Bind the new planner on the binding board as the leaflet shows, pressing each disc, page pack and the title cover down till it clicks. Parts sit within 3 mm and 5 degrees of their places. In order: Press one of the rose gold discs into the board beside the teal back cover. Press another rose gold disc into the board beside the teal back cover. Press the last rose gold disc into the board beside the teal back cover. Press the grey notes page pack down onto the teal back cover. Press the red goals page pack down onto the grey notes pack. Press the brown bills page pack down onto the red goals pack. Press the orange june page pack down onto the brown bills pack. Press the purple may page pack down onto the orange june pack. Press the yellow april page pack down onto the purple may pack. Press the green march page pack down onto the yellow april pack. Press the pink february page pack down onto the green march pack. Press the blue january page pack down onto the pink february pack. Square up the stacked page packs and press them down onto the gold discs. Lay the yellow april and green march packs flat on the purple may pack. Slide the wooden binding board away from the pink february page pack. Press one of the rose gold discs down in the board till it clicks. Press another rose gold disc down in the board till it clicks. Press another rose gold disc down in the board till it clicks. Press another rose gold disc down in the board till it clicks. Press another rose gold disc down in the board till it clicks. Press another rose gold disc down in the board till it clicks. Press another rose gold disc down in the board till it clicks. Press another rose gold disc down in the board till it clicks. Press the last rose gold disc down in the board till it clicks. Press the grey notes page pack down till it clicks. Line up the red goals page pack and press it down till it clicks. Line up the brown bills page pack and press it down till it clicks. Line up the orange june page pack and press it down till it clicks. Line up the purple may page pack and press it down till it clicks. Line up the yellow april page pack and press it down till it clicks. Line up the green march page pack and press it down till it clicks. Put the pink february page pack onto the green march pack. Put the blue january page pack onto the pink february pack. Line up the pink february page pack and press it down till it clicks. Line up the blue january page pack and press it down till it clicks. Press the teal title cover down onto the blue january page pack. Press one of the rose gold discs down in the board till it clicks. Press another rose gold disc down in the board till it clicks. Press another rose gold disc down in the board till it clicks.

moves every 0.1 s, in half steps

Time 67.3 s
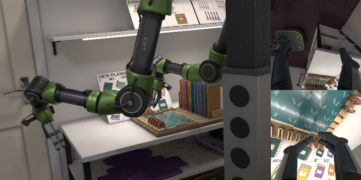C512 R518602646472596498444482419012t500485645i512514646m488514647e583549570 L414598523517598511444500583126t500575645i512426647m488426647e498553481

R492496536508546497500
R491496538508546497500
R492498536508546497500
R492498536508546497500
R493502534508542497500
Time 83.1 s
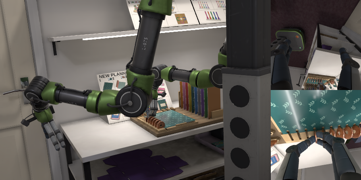C512 R511610620485597480545489411000t500493643i512508646m488508646e591553558 L414598523517598511444500583126t500575645i512426647m488426647e498553481

R505500504489502506500t500501500i500499500m500499500
R504502506478502501500t500499500i500501500m500501500
R501504507470500493500t500497500i500502500m500502500
R503506508468500488500i500503499m500502499
R507504510471500487500t500498500
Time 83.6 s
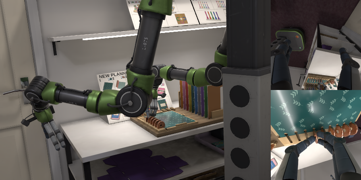C512 R511611621487593466544475414005t500490644i512511647m488512647e587551564 L414598523517598511444500583126t500575645i512426647m488426647e498553481

R516500509478500490500t500499500
R525496512t500501500
R535492514
R541486517504500502500
R539474516
